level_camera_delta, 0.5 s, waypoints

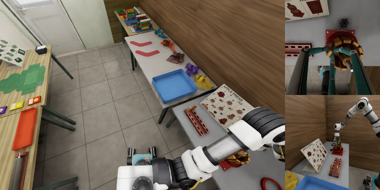R 719 873 80, 0 100 0, -13 0 -99, 5, tips 0 -17 199, 3 2 198, -7 2 198. Base. Camera 1047, -1 85 52, 100 1 0

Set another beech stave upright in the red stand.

R503506499500497500502t500519493i491485494m507487495 B500501500
